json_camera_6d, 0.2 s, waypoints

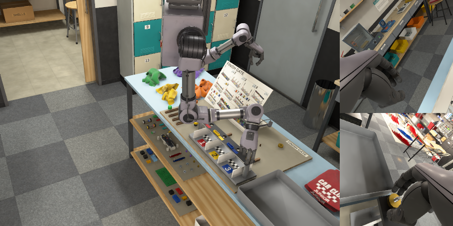R 375 212 1561, -5 83 56, -24 54 -81, 37, tips 12 20 124, 23 71 125, 5 74 126, -11 41 59, -27 38 54. L 522 -307 2036, -4 82 57, -100 -4 -2, 17, tips 15 -31 124, 22 -62 126, 5 -63 125, -11 -40 66, -27 -38 59. Base. Camera 1203, 4 -82 -57
{"right": {"position": [0.375, 0.212, 1.561], "rotation": [0.969, 0.172, -0.176, -0.242, 0.537, -0.808], "gripper": 0.037, "thumb": [0.012, 0.020, 0.124], "index": [0.023, 0.071, 0.125], "middle": [0.005, 0.074, 0.126], "ring": [-0.011, 0.041, 0.059], "little": [-0.027, 0.038, 0.054]}, "left": {"position": [0.522, -0.307, 2.036], "rotation": [-0.007, 0.567, -0.824, -0.999, -0.039, -0.018], "gripper": 0.017, "thumb": [0.015, -0.031, 0.124], "index": [0.022, -0.062, 0.126], "middle": [0.005, -0.063, 0.125], "ring": [-0.011, -0.040, 0.066], "little": [-0.027, -0.038, 0.059]}, "base": [0.000, 0.000, 0.000]}

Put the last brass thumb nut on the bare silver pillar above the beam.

{"right": {"position": [0.375, 0.212, 1.561], "rotation": [0.969, 0.172, -0.175, -0.241, 0.537, -0.808], "gripper": 0.044, "thumb": [0.014, 0.017, 0.125], "index": [0.023, 0.076, 0.125], "middle": [0.005, 0.076, 0.125], "ring": [-0.012, 0.040, 0.065], "little": [-0.027, 0.038, 0.058]}, "left": {"position": [0.522, -0.307, 2.036], "rotation": [-0.007, 0.567, -0.824, -0.999, -0.039, -0.018], "gripper": 0.017, "thumb": [0.015, -0.031, 0.124], "index": [0.022, -0.062, 0.126], "middle": [0.005, -0.063, 0.126], "ring": [-0.011, -0.040, 0.066], "little": [-0.027, -0.038, 0.059]}, "base": [0.000, 0.000, 0.000]}
